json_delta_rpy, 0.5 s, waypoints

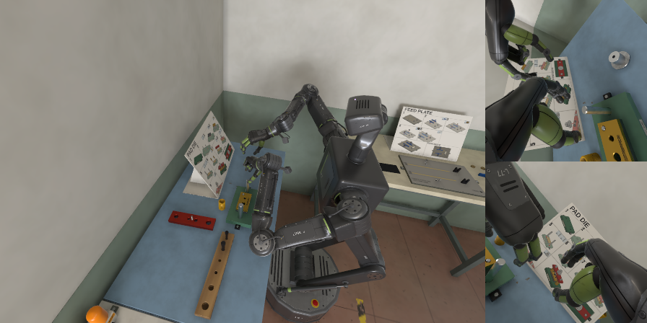R 444 -155 1061, 31 6 -95, 88 35 31, 46, tips 15 16 125, 24 77 126, 6 78 125, -10 40 66, -21 40 59. L 422 -37 1014, 39 6 -92, -24 97 -4, 62, tips 15 -8 125, 24 -84 126, 6 -85 126, -10 -41 60, -22 -40 54. Base. Camera 363 718 1758, 10 -75 -66, -98 -18 6

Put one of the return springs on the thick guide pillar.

{"right": {"position": {"x": 35.0, "y": 90.2, "z": -51.9}, "rotation": {"roll": 13.5, "pitch": -2.0, "yaw": -17.2}, "grip": 0.49, "thumb": {"thumb_x": 0.0, "thumb_y": -0.3, "thumb_z": 0.2}, "index": {"index_x": 0.2, "index_y": 0.3, "index_z": 0.2}, "middle": {"middle_x": 0.0, "middle_y": -0.1, "middle_z": 0.2}, "ring": {"ring_x": 0.0, "ring_y": 0.0, "ring_z": 0.2}, "little": {"little_x": 0.3, "little_y": 0.0, "little_z": 0.0}}, "left": {"position": {"x": 2.4, "y": 128.4, "z": 1.0}, "rotation": {"roll": -16.7, "pitch": 1.2, "yaw": 15.8}, "grip": 0.73, "thumb": {"thumb_x": 0.1, "thumb_y": 3.9, "thumb_z": -0.2}, "index": {"index_x": -0.9, "index_y": -5.0, "index_z": -0.8}, "middle": {"middle_x": 0.0, "middle_y": -4.0, "middle_z": 0.2}, "ring": {"ring_x": 0.1, "ring_y": 0.1, "ring_z": 5.8}, "little": {"little_x": 0.3, "little_y": 0.7, "little_z": 4.0}}}
